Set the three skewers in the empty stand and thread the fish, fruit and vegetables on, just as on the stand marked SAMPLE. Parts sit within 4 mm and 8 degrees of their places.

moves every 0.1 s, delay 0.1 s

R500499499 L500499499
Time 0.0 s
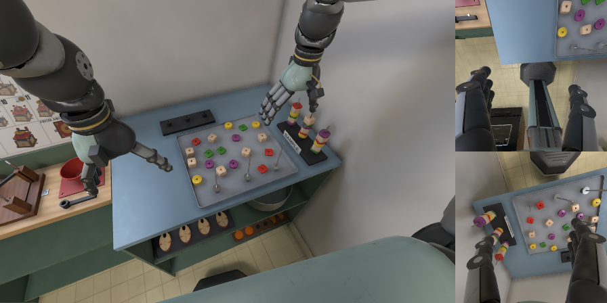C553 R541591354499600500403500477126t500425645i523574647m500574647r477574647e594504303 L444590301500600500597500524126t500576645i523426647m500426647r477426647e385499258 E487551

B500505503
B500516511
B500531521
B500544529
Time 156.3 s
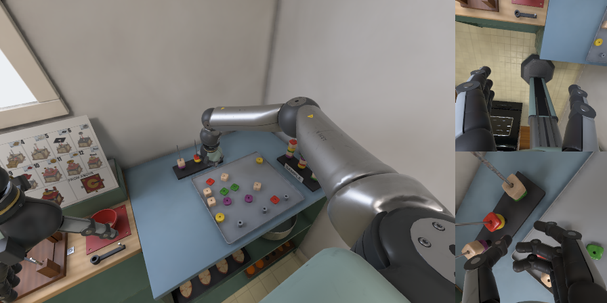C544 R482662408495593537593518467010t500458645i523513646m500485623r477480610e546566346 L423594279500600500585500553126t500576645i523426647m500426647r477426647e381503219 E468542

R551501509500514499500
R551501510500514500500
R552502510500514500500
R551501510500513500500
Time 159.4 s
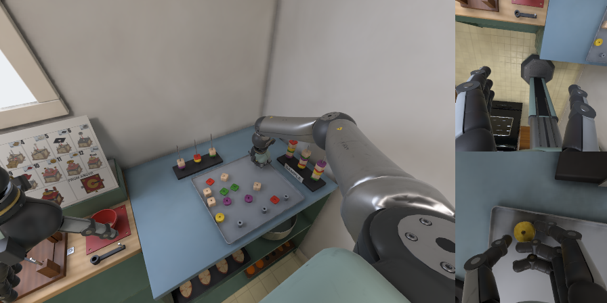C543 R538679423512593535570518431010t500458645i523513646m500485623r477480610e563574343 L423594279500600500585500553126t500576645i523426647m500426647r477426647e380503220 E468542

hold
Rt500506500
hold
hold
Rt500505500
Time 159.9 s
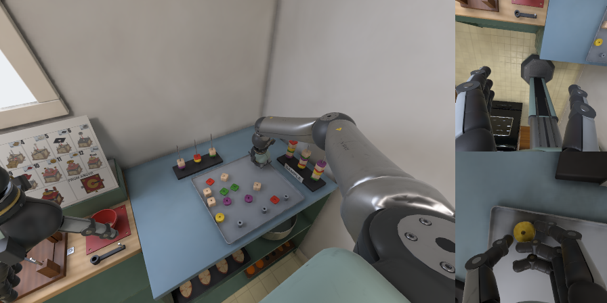C544 R537679424512593536570518431006t500462645i523513646m500485623r477480610e563574343 L423594279500600500585500553126t500576645i523426647m500426647r477426647e381503220 E468542

Rt500505500
Rt500505500
R500499498t500505500
Rt500505500i500499500
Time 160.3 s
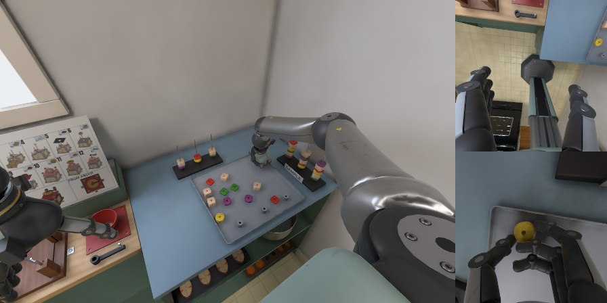C544 R537679424511593536570518431001t500466645i523514646m500485623r477480610e563574343 L423594279500600500585500553126t500576645i523426647m500426647r477426647e381503220 E468542

hold
Rt500504500i500498500
hold
Ri500498500
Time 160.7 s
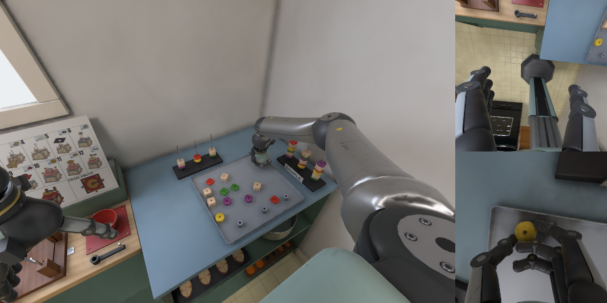C543 R538679424511593536570518431000t500469645i523514647m500485623r477480610e564574343 L423594279500600500585500553126t500576645i523426647m500426647r477426647e381503220 E468542

R500498499
R500493499i500497500
R498486499
R491479498500499500500
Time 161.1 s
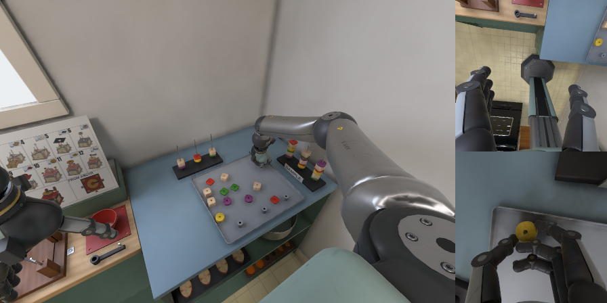C544 R538678424512593536570518431000t500470645i523515648m500485623r477480610e564574343 L423594279500600500585500553126t500576645i523426647m500426647r477426647e381503219 E468542

R482474497500497500500
R472470497500494500500
R465469497500491500500
R461470496500489500500e485483505
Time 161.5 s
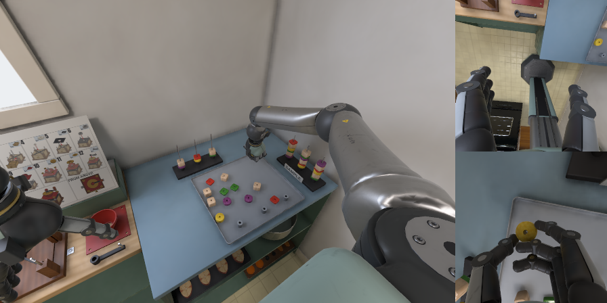C543 R526665423508593537576518438000t500470645i523515648m500485623r477480610e563567344 L423594279500600500585500553126t500576645i523426647m500426647r477426647e380503220 E468542

R460471496500487499500
R460472496500486500500
R461473496499486500500
R460472496499486500500
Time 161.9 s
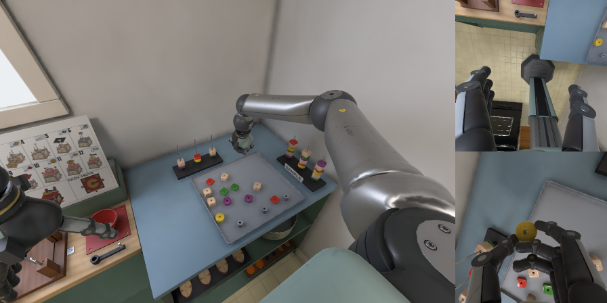C544 R508653422501593537587517455000t500470645i523515648m500485623r477480610e557560345 L423594279500600500585500553126t500576645i523426647m500426647r477426647e381503219 E468542

R460472497500486500500
R460472497500486500500
R461473497500487500500
R465476497500490500500
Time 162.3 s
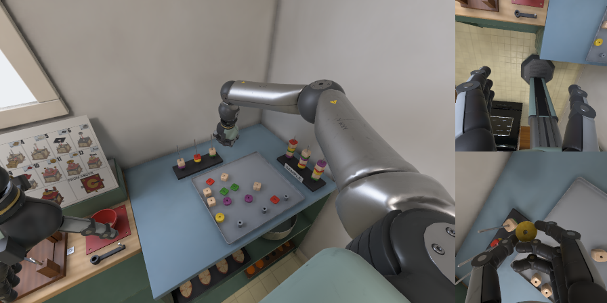C544 R490641421493593536595517474000t500470645i523515648m500485623r477480610e548554346 L423594279500600500585500553126t500576645i523426647m500426647r477426647e381503219 E468542

R471480497500493501500
R479485498500495501500
R486489498500497500500
R490492498500498500500
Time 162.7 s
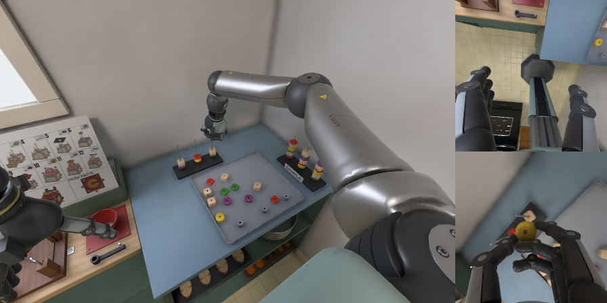C543 R481635420490593535597517482000t500470645i523515648m500485623r477480610e543552346 L423594279500600500585500553126t500576645i523426647m500426647r477426647e381503220 E468542

R493494498
R495496498501499500500
R497497498
R499498499
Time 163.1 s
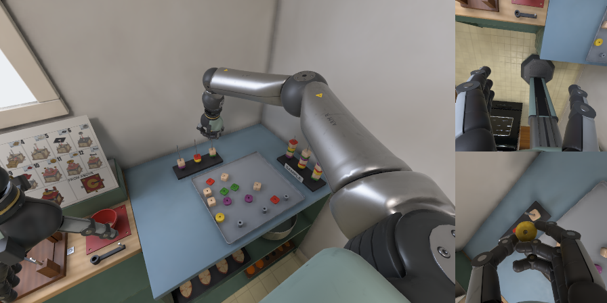C544 R478633420489593536597517484000t500470645i523515648m500485623r477480610e540551346 L423594279500600500585500553126t500576645i523426647m500426647r477426647e381503219 E468542

hold
R501499498
R501499498
hold
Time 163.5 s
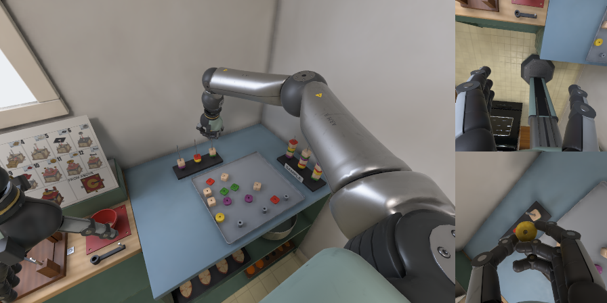C544 R477632420489593536597518484000t500470645i523515648m500485623r477480610e540551346 L423594279500600500585500553126t500576645i523426647m500426647r477426647e381503219 E468542

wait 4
R501500498
hold
hold
hold
R501499504
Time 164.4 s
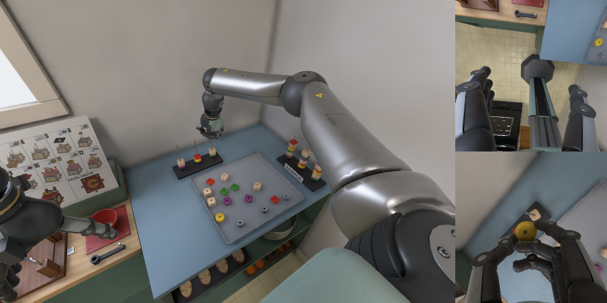C544 R478633420489593536597518484000t500470645i523515648m500485623r477480610e540551346 L423594279500600500585500553126t500576645i523426647m500426647r477426647e381503219 E468542

R502499511
R502500515
R501500515
R501499511
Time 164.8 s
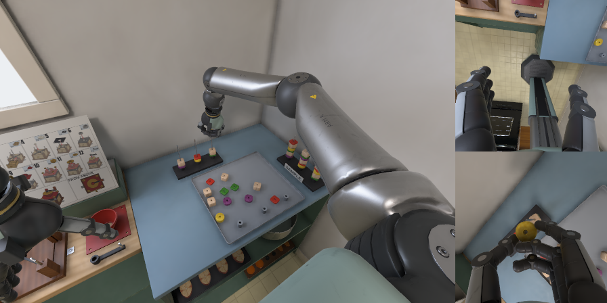C543 R478633425489593536597517484000t500470645i523515648m500485623r477480610e536552346 L423594279500600500585500553126t500576645i523426647m500426647r477426647e381503219 E468542

R501499505
R501502501
R501504499
R501505498
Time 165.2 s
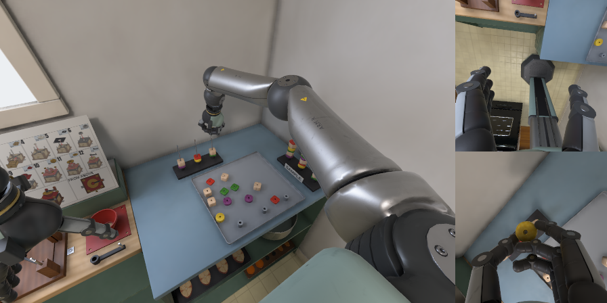C544 R478634429489593536597518484000t500470645i523515648m500485623r477480610e532553345 L424594279500600500585500553126t500576645i523426647m500426647r477426647e381503219 E468542

R501506498
R501508498500500500500
R500511498
R500519498
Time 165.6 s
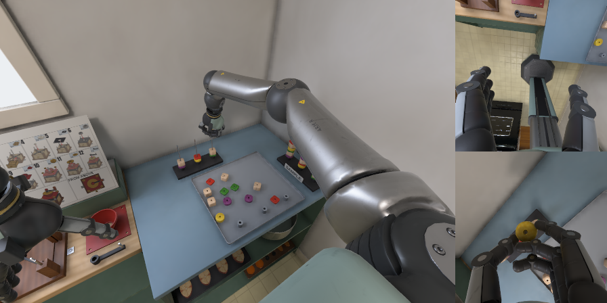C544 R478637429489593536597517484000t500470645i523515648m500485623r477480610e532555345 L423594279500600500585500553126t500576645i523426647m500426647r477426647e381503219 E468542

R501528498
R501532498
R501532498
R502530497
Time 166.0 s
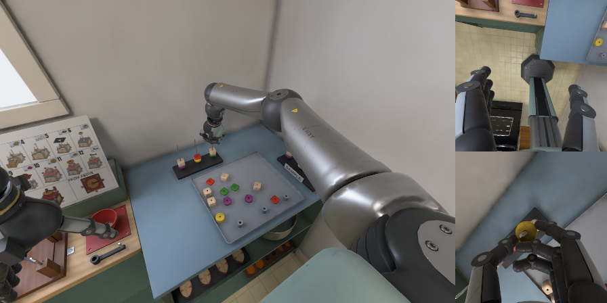C544 R478648429489593536597517484000t500470645i523515648m500485623r477480610e529561345 L423594279500600500585500553126t500576645i523426647m500426647r477426647e381503219 E468542

R503524497
R503515497
R503508497
R503503498
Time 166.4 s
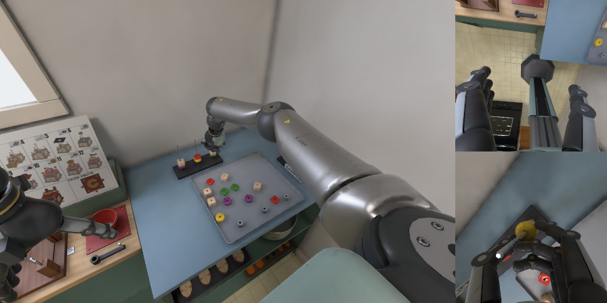C544 R479659428489593536597517484000t500470645i523514648m500485623r477480610e527568344 L424594279500600500585500553126t500576645i523426647m500426647r477426647e381503219 E468542

hold
Ri500500499
Ri500501500
Rt500494500i500502500
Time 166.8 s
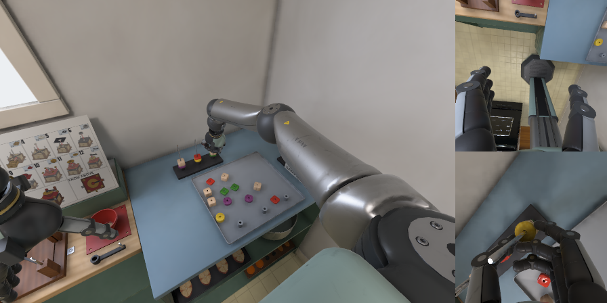C543 R479661429489593536597518484000t500469646i523514648m500485623r477480610e528569344 L424594279500600500585500553126t500576645i523426647m500426647r477426647e381503219 E468542

Rt500493500i500501499
Rt500492501i500499499
Rt500493500
Rt500496500
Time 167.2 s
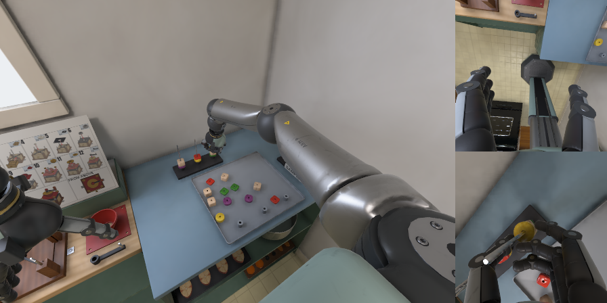C544 R480661429489593536597517484005t500462646i523514647m500485623r477480610e527569344 L423594279500600500585500553126t500576645i523426647m500426647r477426647e381503219 E468542

Rt500499499i500499500
hold
hold
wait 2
R503497493
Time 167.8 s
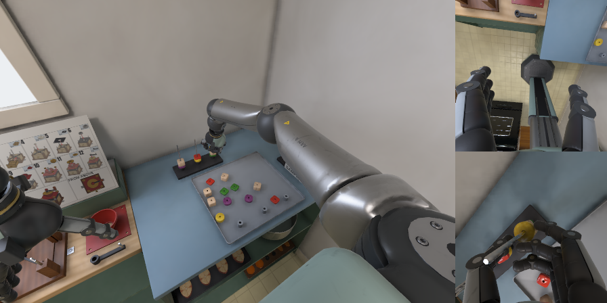C544 R479661429489593536597517484007t500460645i523513647m500485623r477480610e527569344 L424594279500600500585500553126t500576645i523426647m500426647r477426647e381503219 E468542

R506494487
R510492479
R513491472500502500500
R512494469500508500500
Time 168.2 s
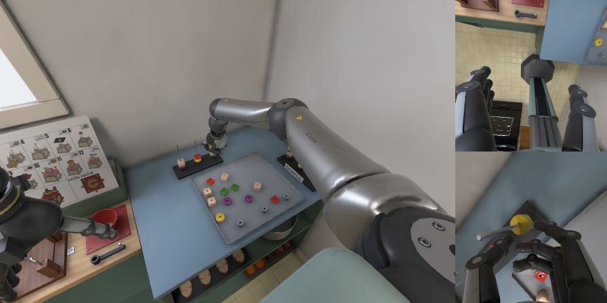C544 R483659422490593536597517483007t500460645i523513647m500485623r477480610e542564346 L424594279500600500585500553126t500576645i523426647m500426647r477426647e381503219 E468542

R509499467500513500500
R505502469499515500500
R504503473499516500500
R504504476500517500500
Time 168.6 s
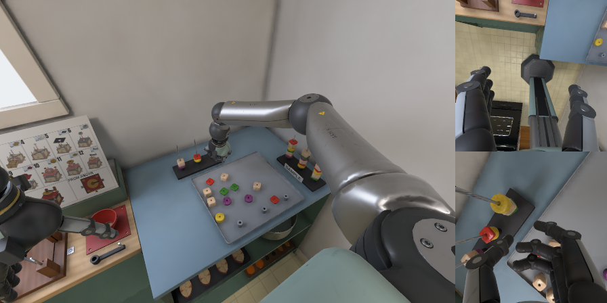C543 R486659410495593537593518468007t500460645i523513647m500485623r477480610e547564346 L423594279500600500585500553126t500576645i523426647m500426647r477426647e380503220 E468542

R504505476500517499500
R504505475500516499500
R503505474500516500500
R504507476500514500500
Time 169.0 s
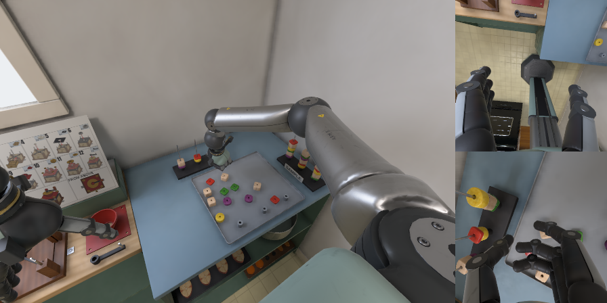C544 R488661400505593537582518445007t500460645i523513647m500485623r477480610e547566346 L423594279500600500585500553126t500576645i523426647m500426647r477426647e381503219 E468542

R503508478500511500500
R502508484500507500500
R502508490499504499500
R502506496
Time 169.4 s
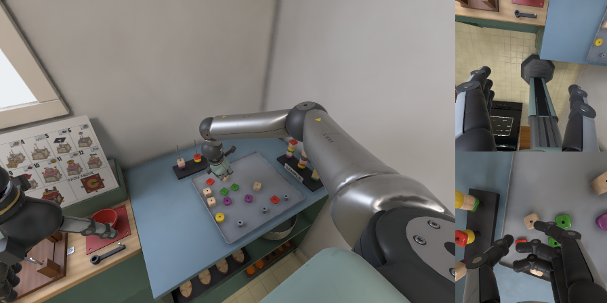C543 R489665391511593536571518432007t500460645i523513647m500485623r477480610e546569346 L423594279500600500585500553126t500576645i523426647m500426647r477426647e381503220 E468542

R501503499500500500500
R500501499
hold
hold
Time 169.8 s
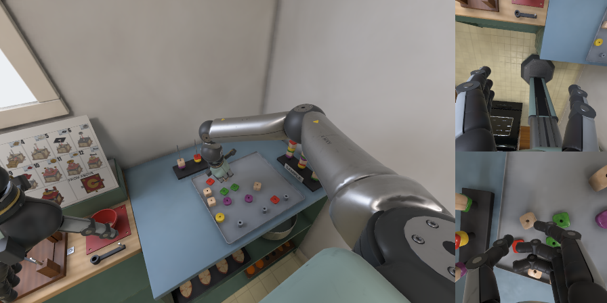C543 R489667390512593535570517431007t500460645i523513647m500485623r477480610e545570345 L423594279500600500585500553126t500576645i523426647m500426647r477426647e381503220 E468542

hold
R503504502
R506509505
R508515507
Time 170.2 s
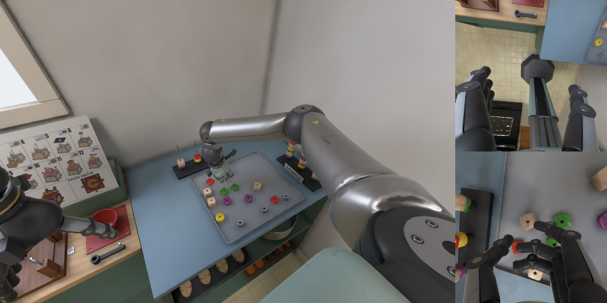C543 R490668391512593535570517431007t500460645i523513647m500485623r477480610e545570346 L423594279500600500585500553126t500576645i523426647m500426647r477426647e381503220 E468542

R507519507
R504517504
R502513500
R500508499
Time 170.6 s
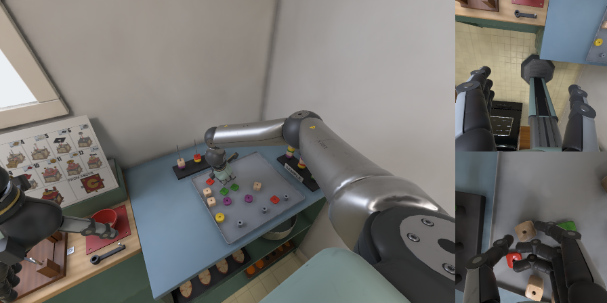C544 R492677394512593535570517431007t500460645i523513647m500485623r477480610e545575345 L423594279500600500585500553126t500576645i523426647m500426647r477426647e381503219 E468542

R500504498
R500502498
hold
hold
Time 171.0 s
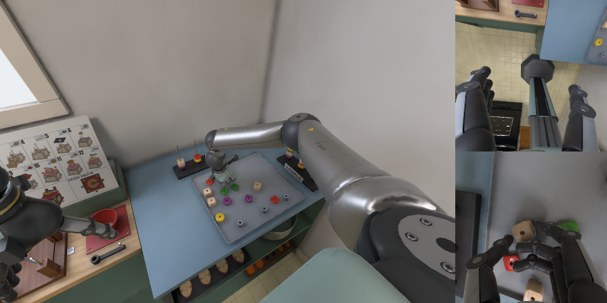C543 R492678394512593535570517431007t500460645i523513647m500485623r477480610e545576345 L423594279500600500585500553126t500576645i523426647m500426647r477426647e381503220 E468542

hold
Rt500505500
hold
Rt500505500
Rt500505500
Rt500504500
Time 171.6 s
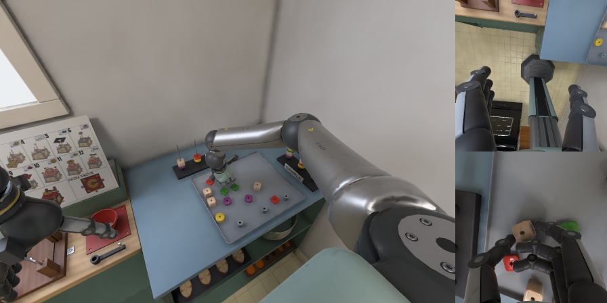C543 R492678394512593535570517431002t500465645i523513647m500485623r477480610e545576345 L423594279500600500585500553126t500576645i523426647m500426647r477426647e381503220 E468542

Rt500504500
Rt500504500
Rt500504500
Rt500504500
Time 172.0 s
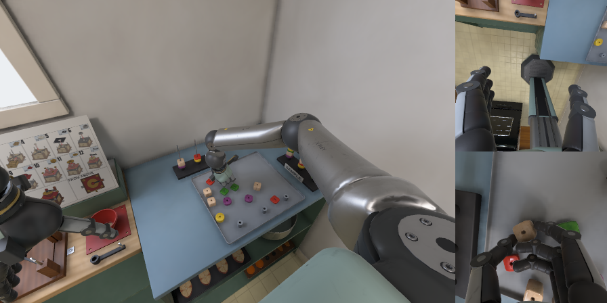C543 R492678394512593535570517431000t500469645i523513647m500485623r477480610e545576345 L423594279500600500585500553126t500576645i523426647m500426647r477426647e381503220 E468542

Rt500504500
Rt500504500
Rt500504500i500499500
R501497499t500504500i500498500
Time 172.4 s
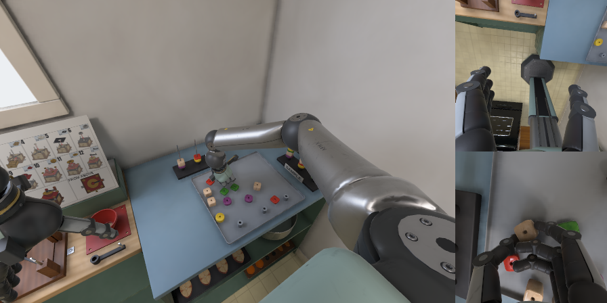C543 R492678394512593535570517431000t500473645i523514647m500485623r477480610e545576345 L423594279500600500585500553126t500576645i523426647m500426647r477426647e381503220 E468542

R500492499t500504500
R498485500i500496499
R492475503500498500500
R484466507500494500500e490481503
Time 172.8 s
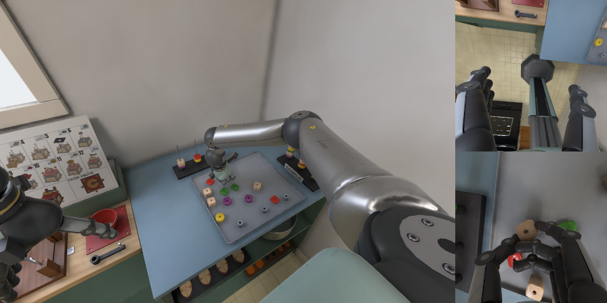C544 R491672395511593536571518432000t500474646i523514647m500485623r477480610e545573345 L423594279500600500585500553126t500576645i523426647m500426647r477426647e381503219 E468542

R477462509500489500500
R473461511500485500500
R472462512500483500500
R473465512500483500500
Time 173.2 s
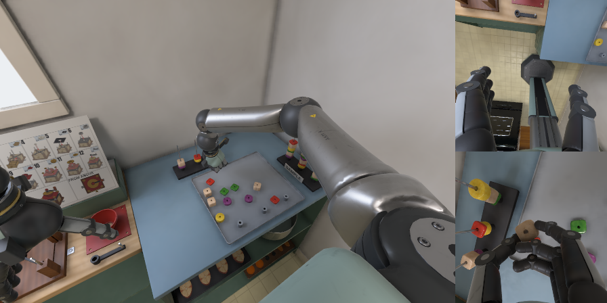C543 R480656400503593537584517449000t500474646i523514647m500485623r477480610e541563346 L423594279500600500585500553126t500576645i523426647m500426647r477426647e381503220 E468542

R473466512500482500500
R473466513500482500500
R474467512500484501500
R476470510500487501500
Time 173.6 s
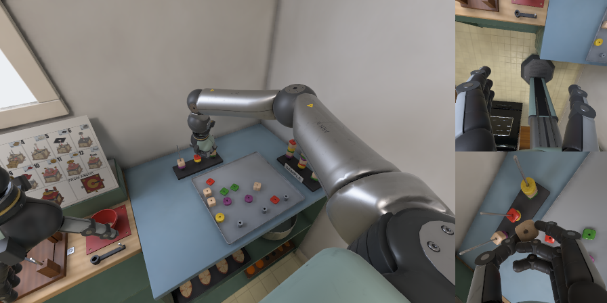C543 R467642405494593536594517472000t500474646i523514647m500485623r477480610e535556346 L423594279500600500585500553126t500576645i523426647m500426647r477426647e381503220 E468542

R480475509501490500500
R486482506501494500500
R491489503500497500500
R495491502500498500500
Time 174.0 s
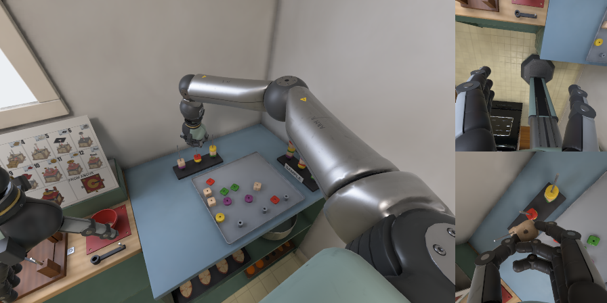C543 R461634409490593536597517482000t500474646i523514647m500485623r477480610e531553345 L424594279500600500585500553126t500576645i523426647m500426647r477426647e381503220 E468542

R497494501
R498496500
hold
R500498499
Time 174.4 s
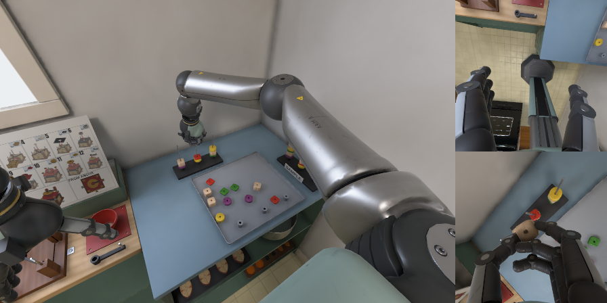C543 R459632410490593536597517483000t500474646i523514647m500485623r477480610e528552344 L424594279500600500585500553126t500576645i523426647m500426647r477426647e381503220 E468542

hold
R501499498500499500500
hold
R501499499
hold
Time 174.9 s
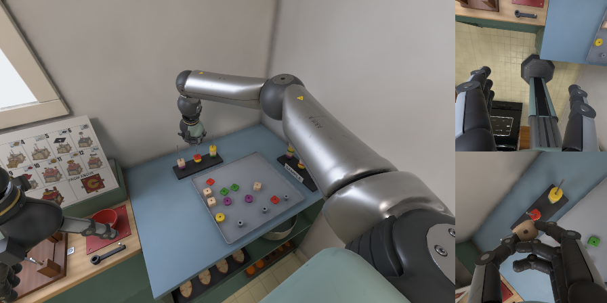C543 R459632410489593536597517484000t500474646i523514647m500485623r477480610e528552344 L424594279500600500585500553126t500576645i523426647m500426647r477426647e381503219 E468542

hold
R501499504
R501500511
R501501514
R501500515
